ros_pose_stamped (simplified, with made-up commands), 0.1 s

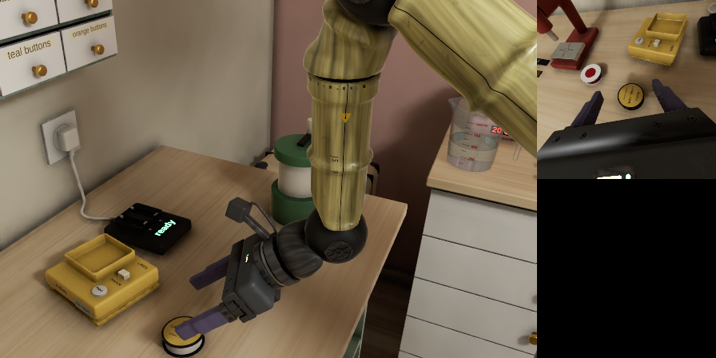R 409 -393 73, 74 -33 -59, -40 -91 0, 86. Camera 516 154 577, -31 -82 -49, -94 35 2
pose: {position: {x: 0.4089, y: -0.3934, z: 0.0734}, orientation: {x: 0.872, y: -0.184, z: 0.444, w: 0.094}}
gripper: {position: 0.0860}

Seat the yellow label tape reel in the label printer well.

pose: {position: {x: 0.4134, y: -0.3961, z: 0.0650}, orientation: {x: 0.872, y: -0.184, z: 0.444, w: 0.094}}
